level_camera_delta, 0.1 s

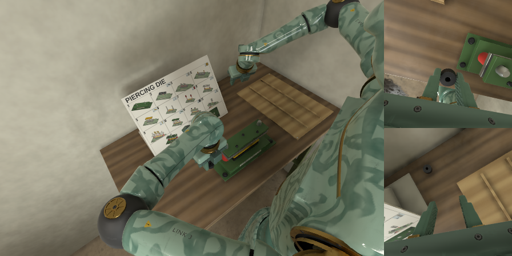R 138 644 755, -11 92 39, 96 0 28, 42. L -12 638 328, 0 100 0, 80 1 60, 27. Base. Camera 779, -9 79 61, 99 12 0

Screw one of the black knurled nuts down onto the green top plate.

R487524532507482502500 L533485525500483500473 B500500500
